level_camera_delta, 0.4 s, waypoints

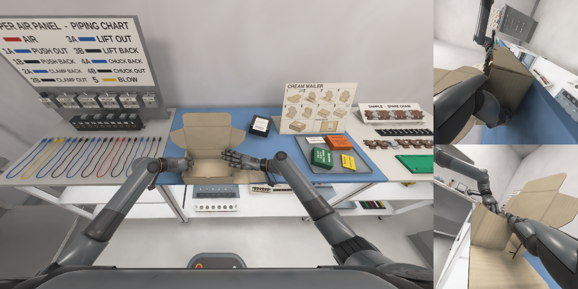R 93 643 396, -59 80 8, -72 -57 39, 28, tips 58 103 74, 33 143 97, 6 153 101, -22 145 97. L -157 629 406, 13 82 56, -99 17 -2, 6, tips 16 -37 122, 25 -59 123, 6 -61 125, -14 -63 121. Base. Head 0 49. Camera 1515, 0 75 66, 100 0 0

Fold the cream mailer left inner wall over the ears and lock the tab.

R506502487495501499502t503499500i500500500m500500500r500498502 L512501492502500501494t503493498i500502499m500504499r500501500 B500500500 E500500
